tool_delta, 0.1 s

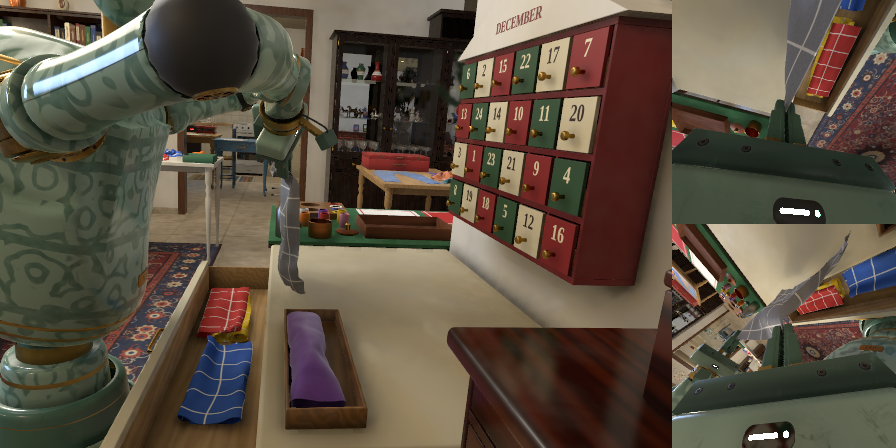R -88 95 865, -3 70 71, -28 68 -68, 4. L -117 93 1117, 12 98 14, -99 14 -8, 2. Base. Camera 1118, 1 21 98, 100 -6 0

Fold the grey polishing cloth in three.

R490506501501498514502 L499511501500499500498
